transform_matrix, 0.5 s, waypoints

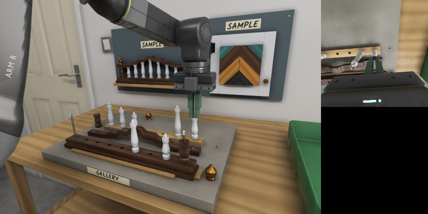R 424 -390 132, 0 0 -100, -40 -92 0, 6. Camera -130 -328 327, 95 7 -30, 5 -100 -5
matrix: 0.918 -0.396 -0.001 0.424 -0.396 -0.918 0.005 -0.390 -0.003 -0.004 -1.000 0.132; gripper: 0.006

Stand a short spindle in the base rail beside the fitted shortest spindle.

matrix: 0.918 -0.396 -0.001 0.349 -0.396 -0.918 0.005 -0.302 -0.003 -0.004 -1.000 0.162; gripper: 0.000
